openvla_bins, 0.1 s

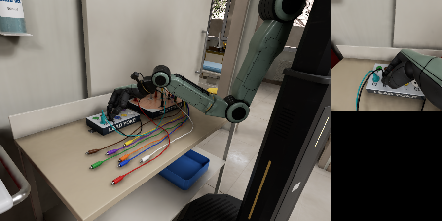R -226 13 824, -52 86 -3, -64 -36 67, 0, tips 19 44 148, 22 68 150, 8 53 77, -13 50 69. Base. Camera 424, 9 -91 -40

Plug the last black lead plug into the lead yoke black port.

128 130 129 128 128 128 0 128 128 128 128 128 128 128 128 128 128 129 127 128 128 128
